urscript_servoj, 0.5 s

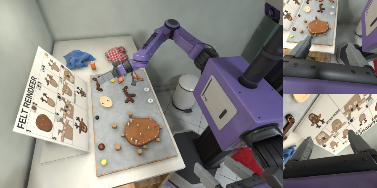R joints 112 70 68 124 15 51 -79, 609 -224 140, 93 18 -33, 5 82 57, 94. L joints 148 110 74 133 111 103 -79, 303 254 239, 17 -82 -55, -98 -9 -18, 94. Torso joints 582. Base. Camera 539 332 661, -15 -63 -76, -98 17 6
servoj([1.9613, 1.2181, 1.1860, 2.1708, 0.2653, 0.8817, -1.3836]) # right
rq_move(0) # right
servoj([2.5765, 1.9196, 1.2915, 2.3143, 1.9330, 1.8058, -1.3742]) # left
rq_move(0) # left
set_torso([0.582])
set_base([0.000, 0.000, 0.0000])

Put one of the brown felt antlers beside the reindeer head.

servoj([1.9635, 1.1726, 1.2450, 2.0978, 0.5208, 0.9874, -1.1646]) # right
rq_move(28) # right
set_base([0.000, 0.000, -0.0001])
